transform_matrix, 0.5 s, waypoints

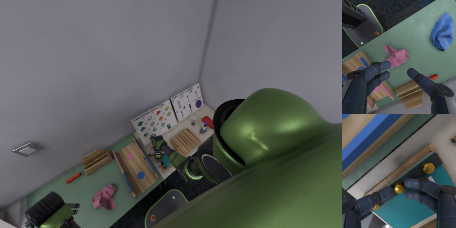R 408 -176 804, 2 1 -100, 84 -55 1, 19, tips 0 -18 129, 12 17 131, -12 18 131. L 402 341 1085, 0 0 -100, 57 82 0, 32, tips 0 25 145, 12 -24 147, -12 -24 147. Base. Head -39 50. Camera 93 -48 1814, 50 -40 -77, -62 -78 0
right matrix: 0.550 0.835 0.017 0.408 0.835 -0.550 0.005 -0.176 0.014 0.012 -1.000 0.804; gripper: 0.019; thumb: 0.000 -0.018 0.129; index: 0.012 0.017 0.131; middle: -0.012 0.018 0.131
left matrix: -0.820 0.572 0.002 0.402 0.572 0.820 0.001 0.341 -0.001 0.002 -1.000 1.085; gripper: 0.032; thumb: 0.000 0.025 0.145; index: 0.012 -0.024 0.147; middle: -0.012 -0.024 0.147
base: 0.000 0.000 0.000
head: -0.675 0.873

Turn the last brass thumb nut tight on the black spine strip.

right matrix: -0.719 0.695 0.002 0.408 0.695 0.719 0.006 -0.178 0.003 0.006 -1.000 0.804; thumb: 0.000 -0.018 0.130; index: 0.012 0.017 0.130
left matrix: -0.820 0.573 0.002 0.402 0.573 0.820 0.001 0.341 -0.001 0.002 -1.000 1.084
